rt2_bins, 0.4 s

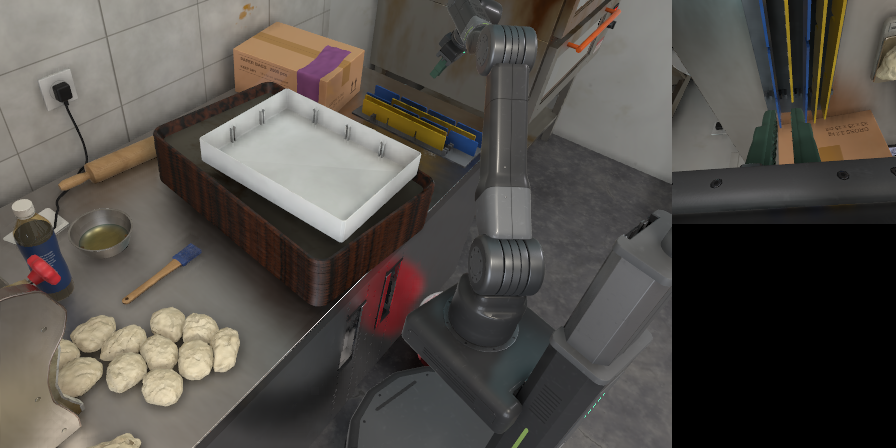R 672 -424 993, 40 11 -91, -26 97 0, 13. Base. Camera -266 757 1766, 53 -48 -69, -61 -79 8

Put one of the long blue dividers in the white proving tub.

0 139 119 63 128 128 128 225 128 128 128
